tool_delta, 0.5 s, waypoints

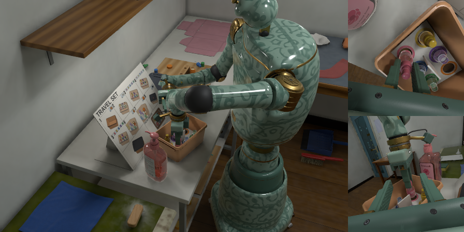R -19 953 1226, 13 -1 -99, -99 0 -13, 55. L 2 1022 1102, 1 100 0, 9 0 100, 22. Base. Camera 1898, -1 63 78, 100 2 0

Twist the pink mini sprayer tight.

R499499515500500500500 L501500442500500408490 B500500500
